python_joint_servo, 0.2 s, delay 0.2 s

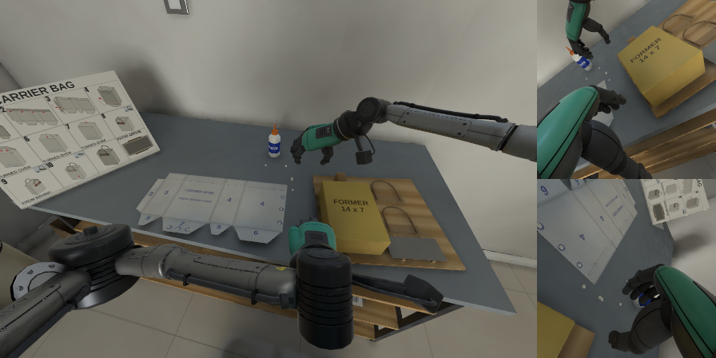R joints 101 43 -100 81 112 -42 -61, 637 -128 107, 33 -4 -94, 15 99 0, 56, tips 14 12 124, 21 82 125, 4 83 125, -13 83 121, -27 85 109. L joints 64 12 -82 128 17 -108 86, 340 -96 98, 5 -7 -100, -99 15 -6, 96, tips 15 12 123, 21 -106 124, 4 -106 125, -13 -107 121, -28 -104 102. Torso joints 194. Base. Head 0 34. Camera 169 0 493, 71 0 -70, 0 -100 0
right.servo_j([1.760, 0.746, -1.753, 1.406, 1.950, -0.732, -1.063])
right.gripper.move(0.056)
right.move_thumb(0.014, 0.012, 0.124)
right.move_index(0.021, 0.082, 0.125)
right.move_middle(0.004, 0.083, 0.125)
right.move_ring(-0.013, 0.083, 0.121)
right.move_little(-0.027, 0.085, 0.109)
left.servo_j([1.122, 0.213, -1.439, 2.231, 0.295, -1.889, 1.496])
left.gripper.move(0.096)
left.move_thumb(0.015, 0.012, 0.123)
left.move_index(0.021, -0.106, 0.124)
left.move_middle(0.004, -0.106, 0.125)
left.move_ring(-0.013, -0.107, 0.121)
left.move_little(-0.028, -0.104, 0.102)
torso.move(0.194)
base.move(0.000, 0.000, 0.000)
head.move(-0.002, 0.593)

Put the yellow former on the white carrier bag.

right.servo_j([1.760, 0.743, -1.753, 1.403, 1.950, -0.733, -1.062])
right.move_thumb(0.015, 0.011, 0.124)
right.move_index(0.021, 0.083, 0.125)
left.servo_j([1.122, 0.217, -1.438, 2.233, 0.295, -1.887, 1.496])
left.move_middle(0.004, -0.107, 0.125)
base.move(-0.026, -0.081, 0.047)
